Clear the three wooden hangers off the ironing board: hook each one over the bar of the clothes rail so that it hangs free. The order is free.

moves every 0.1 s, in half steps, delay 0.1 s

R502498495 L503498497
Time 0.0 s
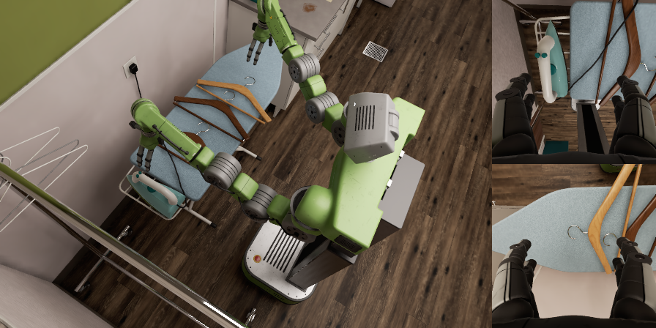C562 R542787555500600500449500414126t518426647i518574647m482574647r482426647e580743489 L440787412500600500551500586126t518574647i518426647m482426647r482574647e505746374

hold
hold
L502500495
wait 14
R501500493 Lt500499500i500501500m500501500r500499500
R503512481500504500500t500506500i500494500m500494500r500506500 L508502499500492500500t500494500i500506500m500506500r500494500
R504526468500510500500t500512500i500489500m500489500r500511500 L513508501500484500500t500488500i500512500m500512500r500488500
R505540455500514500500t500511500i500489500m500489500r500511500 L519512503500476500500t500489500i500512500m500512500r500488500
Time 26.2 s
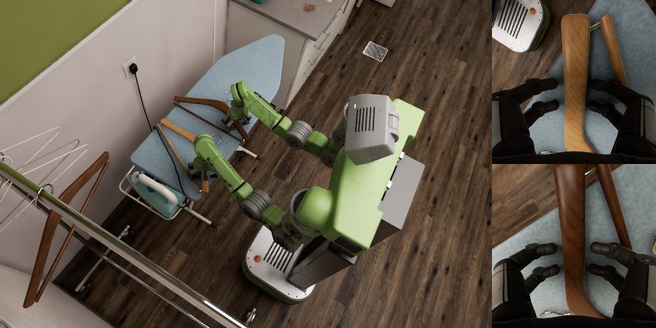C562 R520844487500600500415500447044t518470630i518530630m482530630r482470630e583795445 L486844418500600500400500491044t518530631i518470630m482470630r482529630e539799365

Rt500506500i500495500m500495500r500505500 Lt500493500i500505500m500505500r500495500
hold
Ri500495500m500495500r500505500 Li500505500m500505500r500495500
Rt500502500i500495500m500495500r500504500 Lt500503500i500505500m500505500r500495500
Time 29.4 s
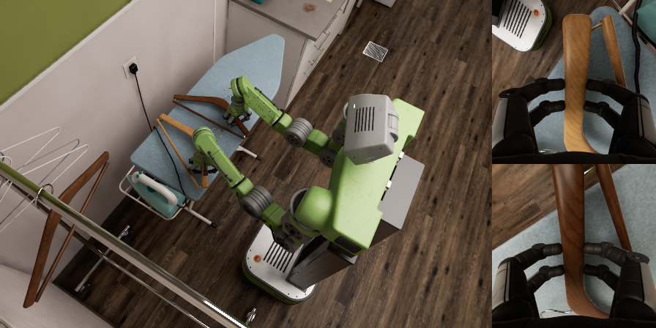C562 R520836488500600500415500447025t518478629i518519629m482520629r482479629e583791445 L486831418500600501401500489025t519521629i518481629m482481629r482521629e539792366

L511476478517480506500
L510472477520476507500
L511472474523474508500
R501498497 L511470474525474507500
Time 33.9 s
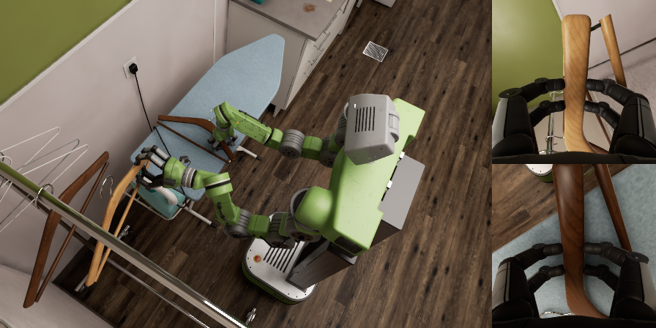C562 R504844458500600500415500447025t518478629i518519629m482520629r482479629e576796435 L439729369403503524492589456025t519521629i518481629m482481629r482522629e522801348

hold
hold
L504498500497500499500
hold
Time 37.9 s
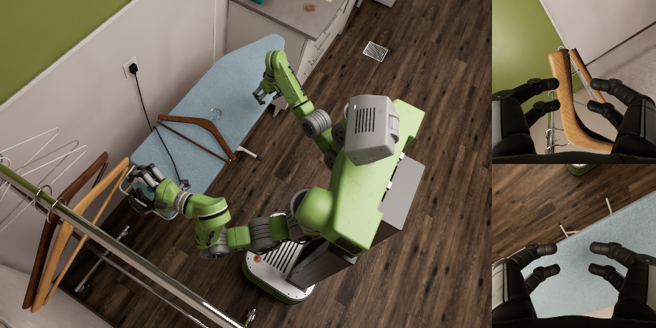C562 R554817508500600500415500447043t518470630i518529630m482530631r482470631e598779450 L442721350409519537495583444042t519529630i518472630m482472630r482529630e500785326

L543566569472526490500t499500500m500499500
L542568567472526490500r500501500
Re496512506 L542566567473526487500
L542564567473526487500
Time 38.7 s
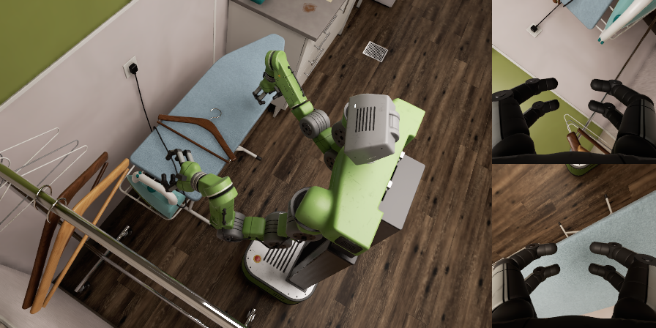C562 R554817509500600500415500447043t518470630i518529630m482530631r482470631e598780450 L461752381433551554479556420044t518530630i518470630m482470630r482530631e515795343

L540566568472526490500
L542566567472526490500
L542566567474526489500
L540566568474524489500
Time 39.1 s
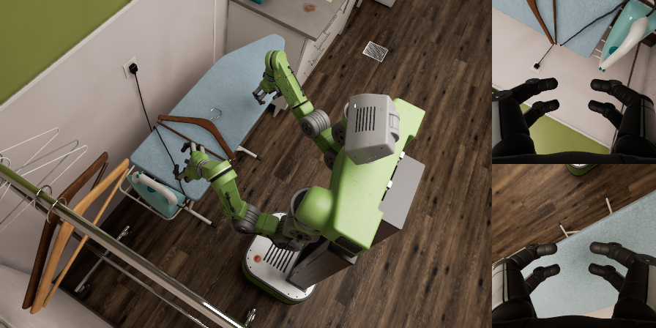C562 R554817509500600500415500447043t518470630i518529630m482530631r482470631e598780450 L470768396449568553467541415044t518530630i518470630m482470630r482530631e528797351

L540566568475524491500
L540566568475526491500
L540566566474526489500
L542566567474526489500
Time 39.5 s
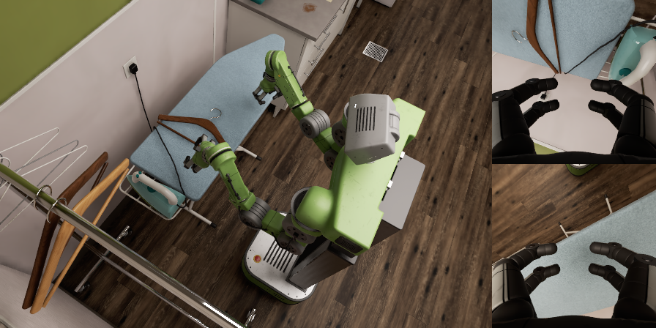C562 R554817509500600500415500447043t518470630i518529630m482530631r482470631e598780450 L479784412464581546453527416044t518530630i518470630m482470630r482530631e536797357

L542568567476524488500
L540566568477524490500
L540566568475526491500
L540566568474526489500
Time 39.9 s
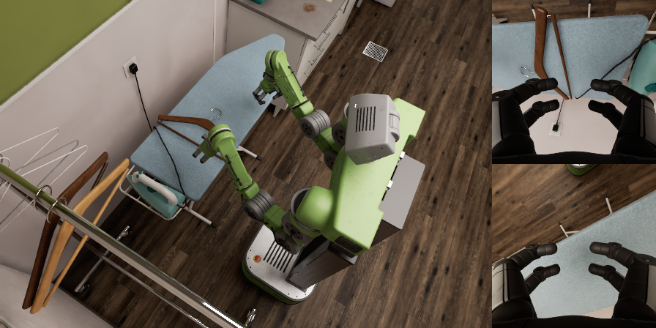C562 R554817509500600500415500447043t518470630i518529630m482530631r482470631e598780450 L489799427479592534439514422044t518530630i518470630m482470630r482530631e540795364

L542566567476526488500
L540566568477524490500
L540566568477524490500
L539562564477524492500
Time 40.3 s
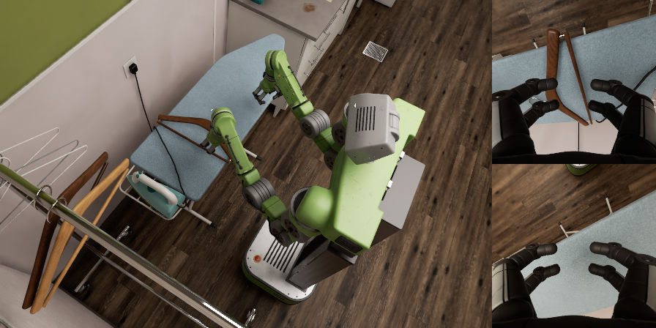C562 R554817509500600500415500447043t518470630i518529630m482530631r482470631e598780450 L498815442492598517426505433044t518530630i518470630m482470630r482530631e541793375

L533554556480520493500
L529544544484516493500
L523536536489514494500
L516522524494510496500
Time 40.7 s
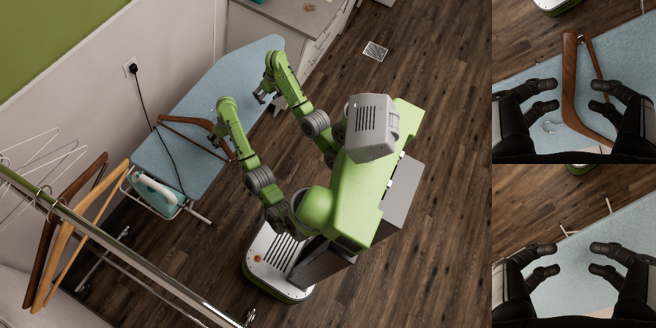C562 R554817509500600500415500447043t518470630i518529630m482530631r482470631e598780450 L505827454499600502417500445044t518530630i518470630m482470630r482530631e541790387

Le503454503
L501498497500500500500
hold
hold
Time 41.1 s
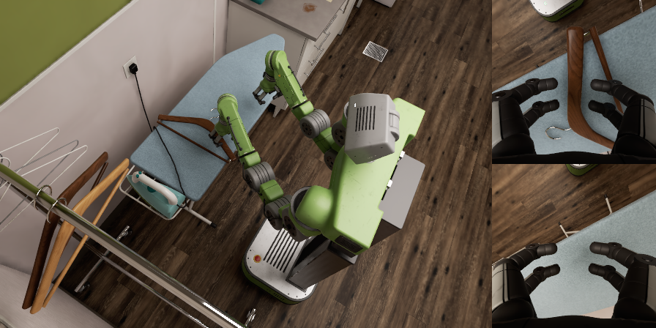C562 R554817509500600500415500447043t518470630i518529630m482530631r482470631e598780450 L506829456500600499415500447044t518530630i518470630m482470630r482530631e541789391

L500522500
L499546503503498501500
L498554501
L498550501
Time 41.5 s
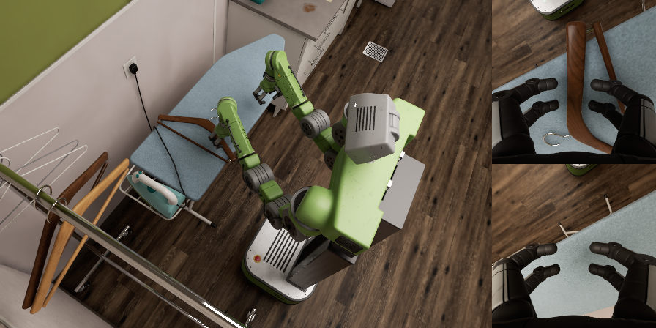C562 R554817509500600500415500447043t518470630i518529630m482530631r482470631e598780450 L506836457500600500415500447044t518530630i518470630m482470630r482530631e541792391

L499540498
L501528497
L500516496
L501504497
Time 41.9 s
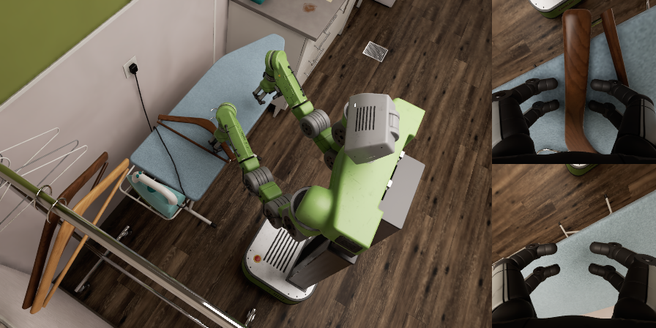C562 R554817509500600500415500447043t518470630i518529630m482530631r482470631e598780450 L506843457500600500416500446044t518530630i518470630m482470630r482530631e541796390

hold
hold
Lt500497500i500502500m500502500r500497500
Lt500494500i500504500m500505500r500495500
hold
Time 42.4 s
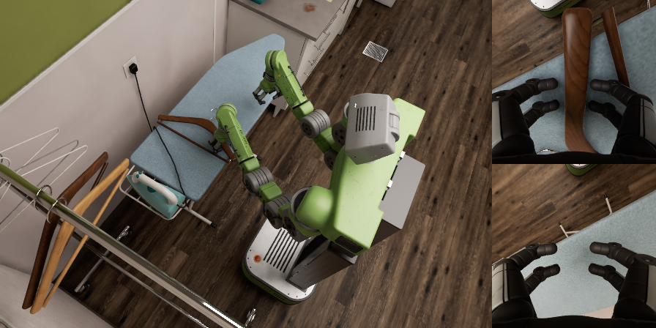C562 R554817509500600500415500447043t518470630i518529630m482530631r482470631e598780450 L506844457500600500416500446041t518528630i518471630m482471630r482529630e541797390

Li500504500m500505500r500495500
Lt500503500i500504500m500504500r500495500
Li500504500m500504500
Li500504501m500504501r500499501
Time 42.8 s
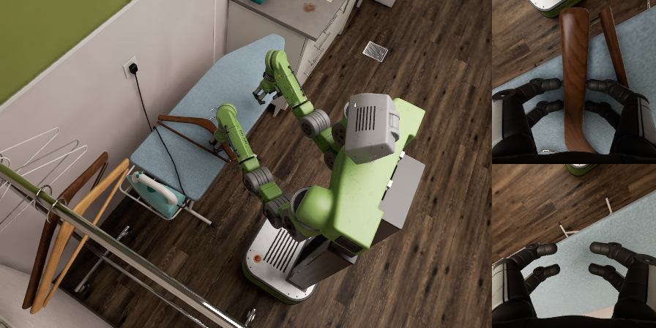C562 R554817509500600500415500447043t518470630i518529630m482530631r482470631e598780450 L506844457500600500416500446034t518526630i518476630m482476630r482524630e541797390

Li500504500m500499500r500501500
Lt500495499i500505498m500505498r500495498
Lt500487495i500515492m500516492r500483492
Lt500481491i500524485m500525485r500473485
Lt500483491i500525484m500526483r500471483
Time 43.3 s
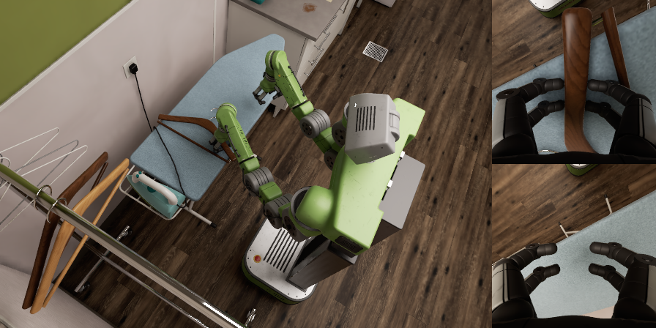C562 R554817509500600500415500447043t518470630i518529630m482530631r482470631e598780450 L506844457500600500416500446028t518523629i518479629m482479629r482523630e541797390

Lt501484492m500526484
Lt501485493i500524486r500473484
L501496497m500526485
L501484497
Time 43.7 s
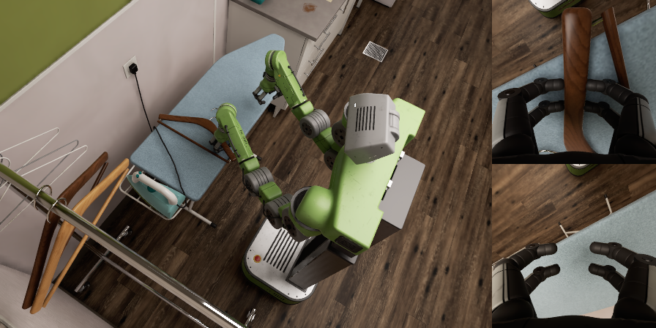C562 R554817509500600500415500447043t518470630i518529630m482530631r482470631e598780450 L506844457500600500416500446025t519521629i518480628m482480629r482522629e541797390

L501472497
L501460497
L500454496
L498454496
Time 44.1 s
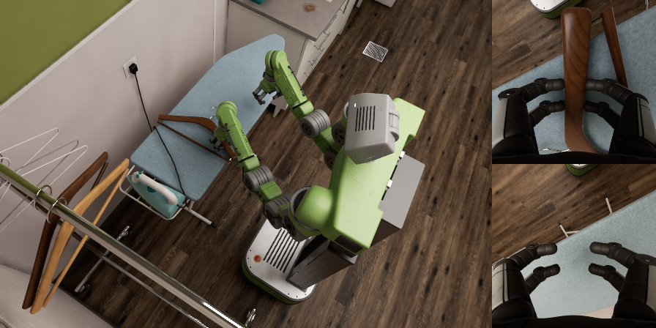C562 R554817509500600500415500447043t518470630i518529630m482530631r482470631e598780450 L506839457500600500416500446025t519521630i518481628m482481629r482521629e541795390

L501462497
L501476497
hold
hold
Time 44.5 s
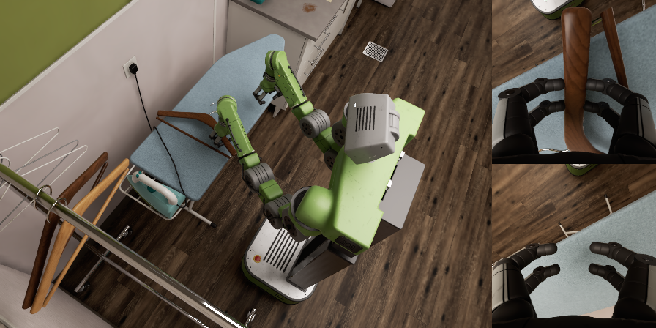C562 R554817509500600500415500447043t518470630i518529630m482530631r482470631e598780450 L506832457500600500416500446025t519521630i518481628m482481629r482521629e540791391

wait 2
L500496496
L498496494
Lt499485491
hold
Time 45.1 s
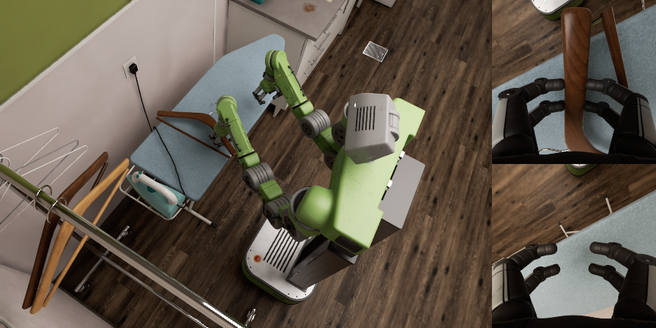C562 R554817509500600500415500447043t518470630i518529630m482530631r482470631e598780450 L506832456500600500415500447025t519521630i518481628m482481629r482521629e540791391

hold
hold
L501492480508496503500
L499488461514490507500
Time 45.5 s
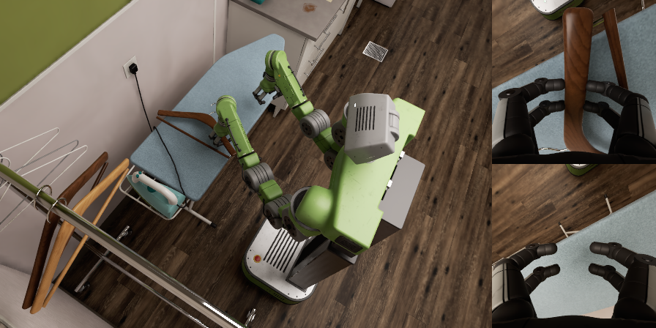C562 R554817509500600500415500447043t518470630i518529630m482530631r482470631e598780450 L505832456500600500416500447025t517522629i518481628m482480629r482521629e540791391

L500484446516486508500i500523487
L499478438519484510500
Re499502503 L496476431522480511500e525536427
L493474425524478512500
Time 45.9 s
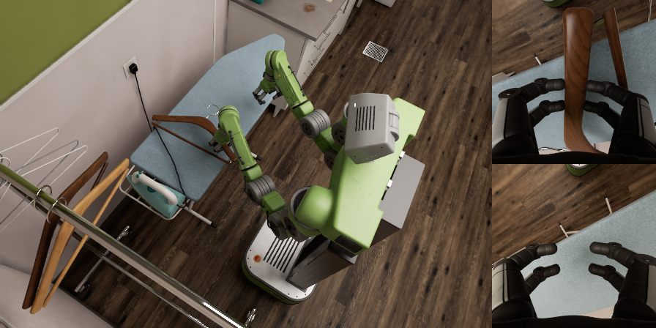C562 R554817509500600500415500447043t518470630i518529630m482530631r482470631e598780450 L505828447494599512421503439025t517522629i518481628m482480629r482521629e544799379

L493470425526478511500
L491468426526476511500
L488462427524476512500
L485458431524476512500
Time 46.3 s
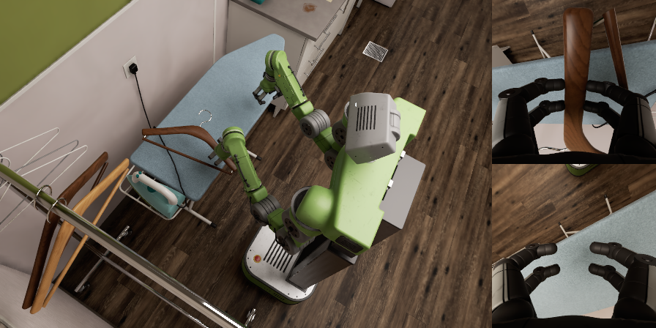C562 R554817509500600500415500447043t518470630i518529630m482530631r482470631e598780450 L503822431482594529432510427025t517522629i518481628m482480629r482521629e550808362

L480454435524476512500
L480452439526478511500
L477448443527478513500t502484491i500523488r500474483
L475444443525476514500
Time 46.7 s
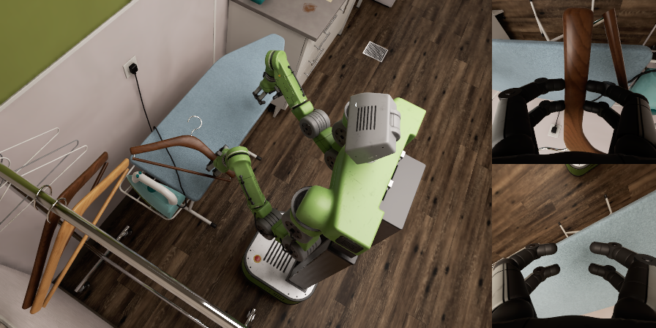C562 R554817509500600500415500447043t518470630i518529630m482530631r482470631e598780450 L498812418469585543444520419025t517522629i518481628m482480629r482521629e555814352

L473442444524476512500
L472442447524476512500
L470440447525476514500
L470438447525478514500
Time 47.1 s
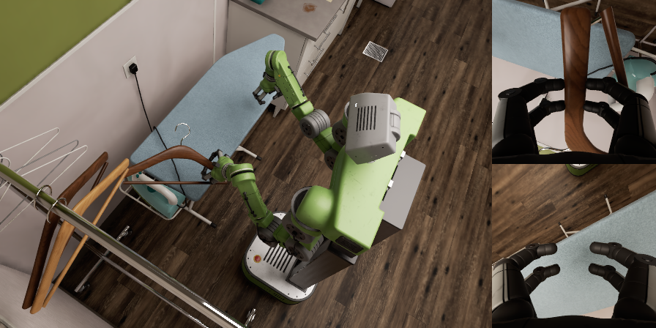C562 R554817509500600500415500447043t518470630i518529630m482530631r482470631e598780450 L492799406453572551457532415025t520521629i518480628m482481629r482522630e556816346

L471438449525478514500
L470438452524476512500
L470436452526476511500
L469434450527476513500
